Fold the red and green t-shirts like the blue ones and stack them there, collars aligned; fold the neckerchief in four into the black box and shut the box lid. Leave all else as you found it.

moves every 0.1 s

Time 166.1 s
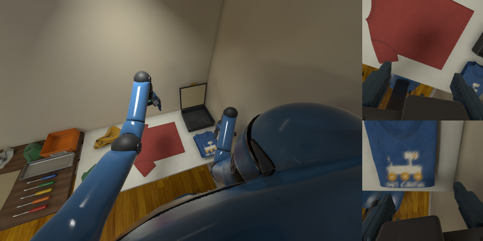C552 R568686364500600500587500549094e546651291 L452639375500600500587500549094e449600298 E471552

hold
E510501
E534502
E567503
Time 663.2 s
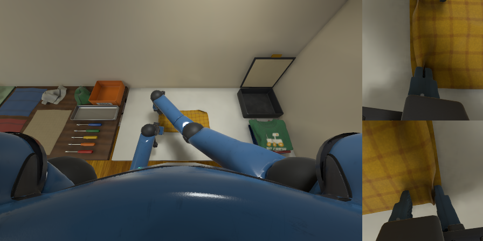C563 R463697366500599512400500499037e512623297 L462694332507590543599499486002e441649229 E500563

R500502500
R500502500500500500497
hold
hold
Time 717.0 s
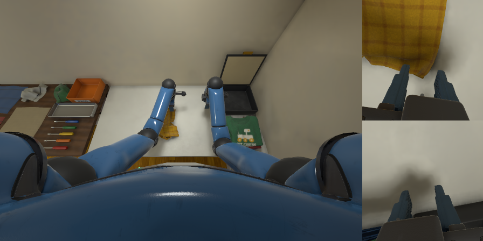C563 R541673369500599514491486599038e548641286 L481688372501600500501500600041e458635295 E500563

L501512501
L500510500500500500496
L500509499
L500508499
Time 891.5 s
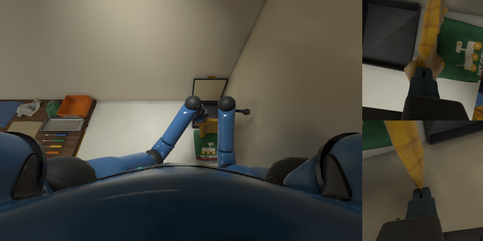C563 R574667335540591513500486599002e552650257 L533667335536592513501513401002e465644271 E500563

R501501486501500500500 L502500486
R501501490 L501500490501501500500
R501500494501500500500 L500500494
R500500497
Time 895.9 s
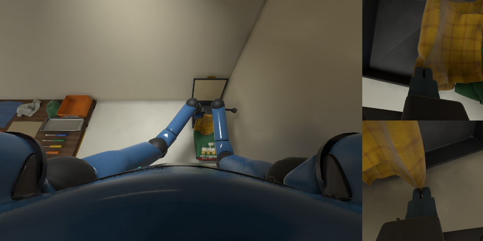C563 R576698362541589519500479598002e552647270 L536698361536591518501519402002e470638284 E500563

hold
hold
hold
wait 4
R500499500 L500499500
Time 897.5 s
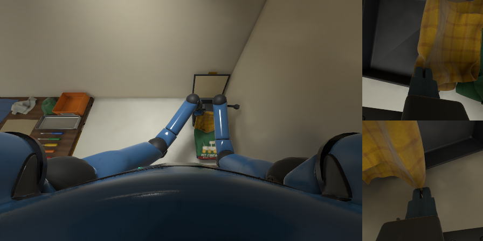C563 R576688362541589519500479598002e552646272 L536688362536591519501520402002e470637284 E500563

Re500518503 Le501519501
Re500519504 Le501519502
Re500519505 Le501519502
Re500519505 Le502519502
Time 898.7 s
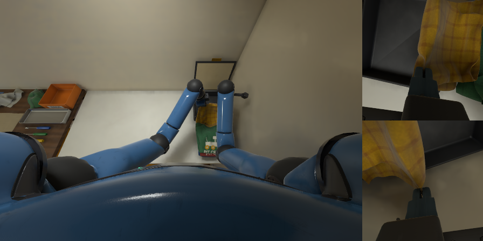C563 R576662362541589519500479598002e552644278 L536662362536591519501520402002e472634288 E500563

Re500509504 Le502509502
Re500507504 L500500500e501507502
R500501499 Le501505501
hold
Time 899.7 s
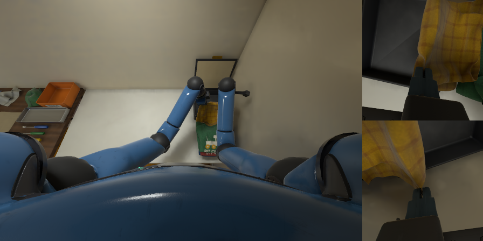C563 R576659362541589519500479598002e552644280 L536659362536591519501520402002e473634289 E500563

R501508509501500500500 L501508509502500500500
R501511512502500499500 L501510512502500500500
R502512514503500499500 L501513514502500500500
R502513516503500500500 L501514516502500500500
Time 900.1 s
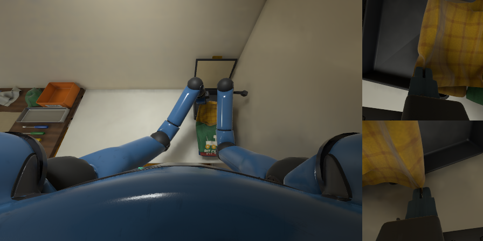C563 R577663367542588521500477597002e552643282 L536664367536591521501522402002e473633290 E500563

R501513516 L501514516503500500500
R501513516502500500500 L501513516503500500500
R500513515503500500500 L500512515503500500500
R500512515503500500500 L500511515
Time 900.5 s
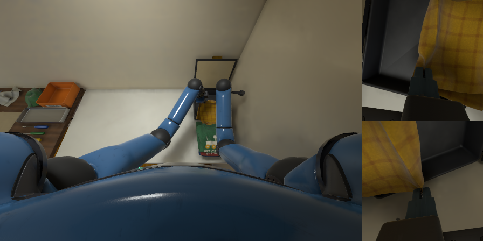C563 R577669374542588523500475597002e552642284 L537669373536590524501525403002e474631293 E500563

R500511515503500500500 L500511515503499501500
R500511515503499500500 L500512515503499501500
R500511514503499500500 L500511515503500501500
R500510514 L500510514
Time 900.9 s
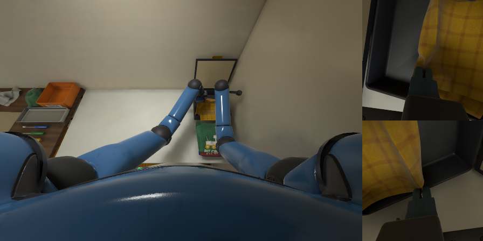C563 R577675381542587527500470595002e552640287 L537675381535590528501529404002e475628297 E500563

R500509513502500500500 L500510512502500500500
R500509511502500500500 L500508511502499500500
R500508510502500500500 L500508510502499501500
R500507510 L500508510
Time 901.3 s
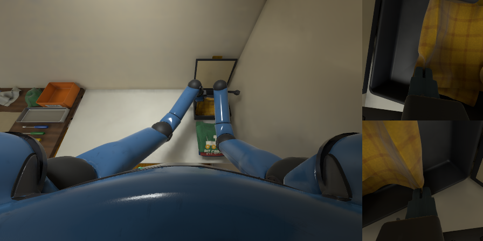C563 R577679387542586529500468595002e552639290 L537679386534589530501532405002e476625300 E500563

R500507509501500500500 L500507509501500501500
R500507509502500500500 L500507509501500501500
R500507509 L500506509
R500506509 L500506508501500500500
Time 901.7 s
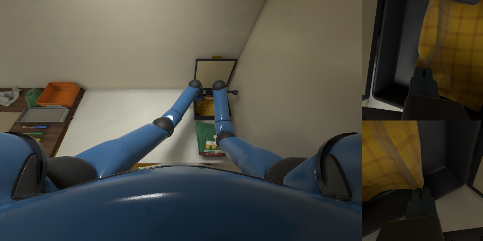C563 R577682391542585531500466594002e552637293 L537683390533589531501533405002e478621303 E500563

R500506508501500500500 L500506509
R500506508 L500507509501500501500
R500507509501500501500 L500507509
R500507509 L500507509501499501500
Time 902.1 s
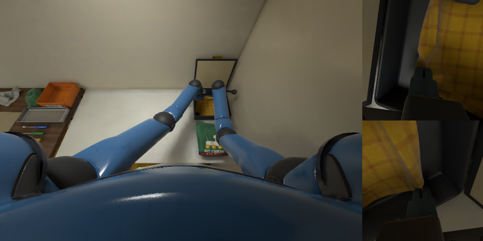C563 R578685395542585531500465594002e553635296 L537686394532589532501534406002e480616308 E500563

R500506509501500500500 L500506508
R500505507 L500505507501500501500
R500504505 L499503505
R500502503 L499501503
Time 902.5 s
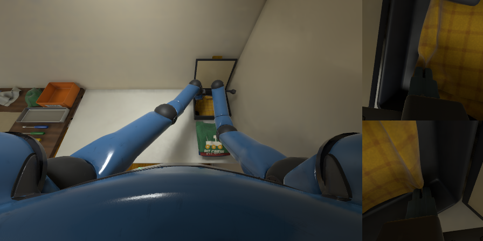C563 R578688398542585532500465594002e552633299 L537688398531589533501535406002e482609312 E500563

R500500502501500500500 L500501501
hold
hold
hold
hold
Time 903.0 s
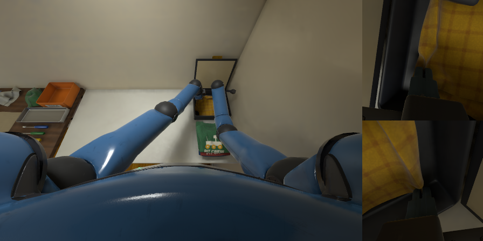C563 R578688399542585532500464593002e553633300 L537688398531589533501535406002e482607313 E500563

hold
R501500499
hold
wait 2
R500499500 Le498508497
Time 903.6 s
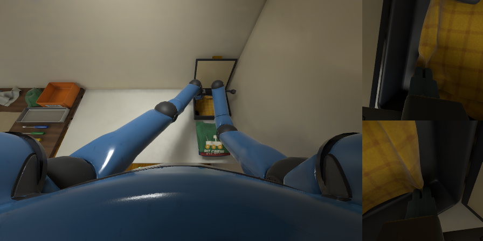C563 R578688398542585532500464593002e553633300 L537688398531589533501535406002e482607313 E500563

R500498500 L500499500e497515494
Re500510499 Le497521493
Re500513499 Le496523493
Re500516500 Le496526494
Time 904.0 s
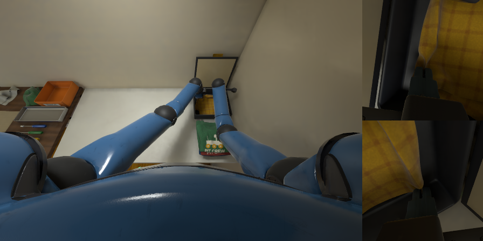C563 R578684398542585532500464593002e553633299 L537684398531589533501535406002e481611311 E500563

Re500516500 Le497524495
R500500500e500515501 L500500500e498521496
Re500511501 Le499516498
L500500500
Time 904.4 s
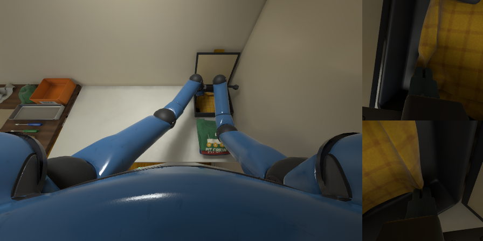C563 R578677398542585532500464593002e553633299 L537678398531589533501535406002e480614309 E500563

hold
hold
hold
hold
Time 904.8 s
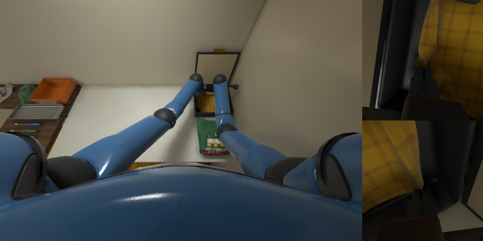C563 R578677398542585532500464593002e553633300 L537677398531589533501535406002e480614309 E500563

L499500502501500500500
R499500499 L500500504502500500500
L500499507503500500500
R499501499 L500499509504500500500
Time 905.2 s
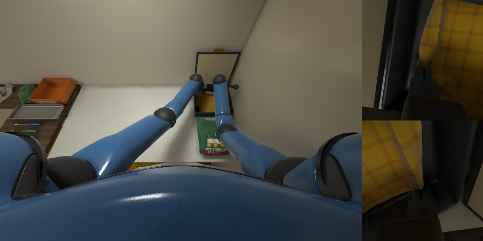C563 R578677398542585532500464593002e553633299 L537677400531588536501538407002e480613310 E500563

R499501499 L500499510504500500500
R499501498 L500499509504500500500
L500499507504500500500
R499500499 L500499505
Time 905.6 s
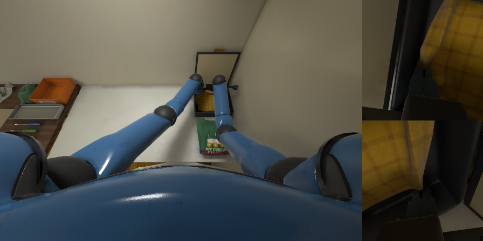C563 R577678398542585532500464593002e552633299 L537677404531586541501543410002e481611311 E500563

L500500503
hold
hold
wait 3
L500499499
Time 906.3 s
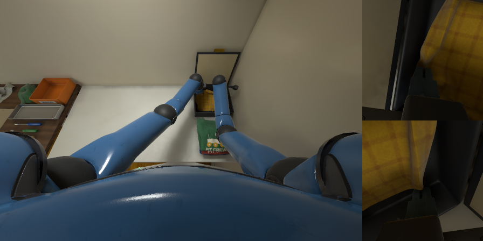C563 R577678398542585532500464593002e552633299 L537677405531586541501543410002e481610312 E500563

hold
hold
hold
R500495501 L500495498
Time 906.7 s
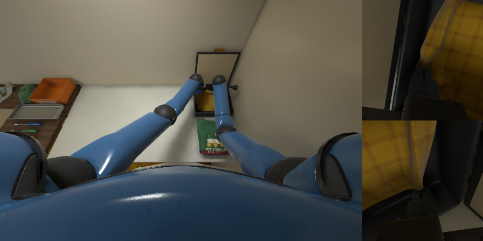C563 R577678398542585532500464593002e552633299 L537677404531586541501543410002e481610312 E500563

R500490503501500500500 L500490495499500500500
R500484504502500500500 L499485492498500499500
R500479504502500500500 L498481491497500499500
R500477504502500500500 L498478492497500499500
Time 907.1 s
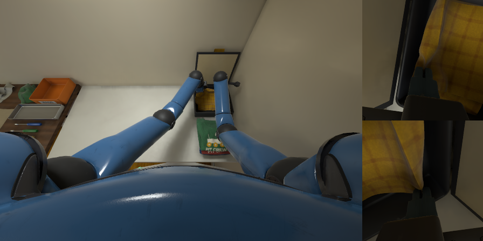C563 R577670400542584535500462592002e552633300 L537670401532587538501540408002e479615309 E500563

R500477503 L499478494
R500479501 L499480497498501499500
R500481501 L499482499
R500481500499500500500 L500481500498500500500
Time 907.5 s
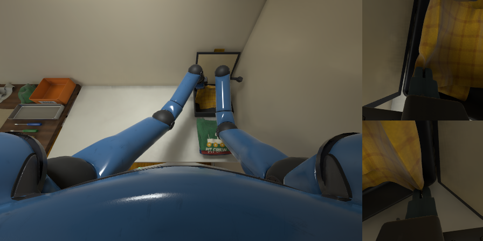C563 R577661400542584535500461592002e552631302 L536661400533587536501538407002e479616308 E500563

R500481500 L500481500498500500500
R500481499498500500500 L500481500
R500481499 L500482499499500499500
R500482500499500499500 L500481499
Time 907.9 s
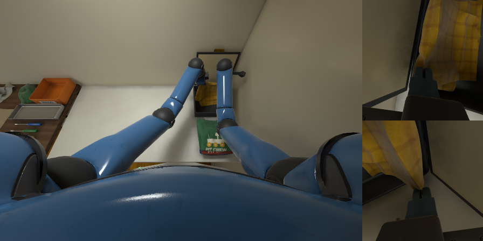C563 R577653400542585533500464593002e552629305 L536653400534588534502536407002e479614310 E500563

R500483500 L499482500499501500500
R499481500 L499482501
R499480500 L500481501500500499500
R500480501 L500480501
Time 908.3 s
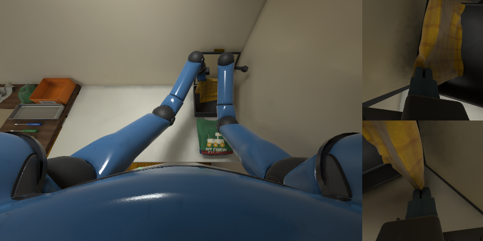C563 R577644400542585533500464593002e552627307 L536645400535588533502535406002e479612311 E500563

R500480502 L499480501
R500482502 L499481502501501499500
R500484502501500500500 L500483503
R500488503 L500488504501500500500
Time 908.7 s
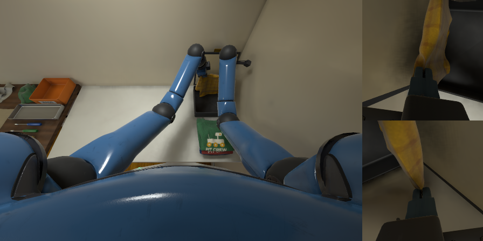C563 R577637401542584534500463593002e552624310 L536637401536587534501536407002e480610313 E500563

R500491504501500500500 L499492504501500500500
R500496505501500500500 L500496505501500500500
R500499507502500500500 L500498507502500500500
R500500509502500500500 L500500509502500500500
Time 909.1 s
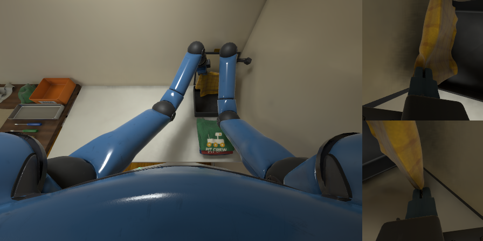C563 R577636404542584535500462592002e552622312 L536635404536586536501538408002e480608314 E500563

R500499510502500500500 L499500510502500500500
R500499509502500500500 L499500508
R500500506 L500499506501500500500
R500500503501500500500
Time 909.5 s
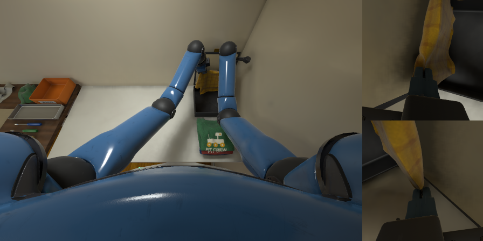C563 R577636407542583536500460592002e552620313 L536635407536586537501539408002e480605316 E500563

L500499500501500500500
R500499499
hold
L500500500
hold
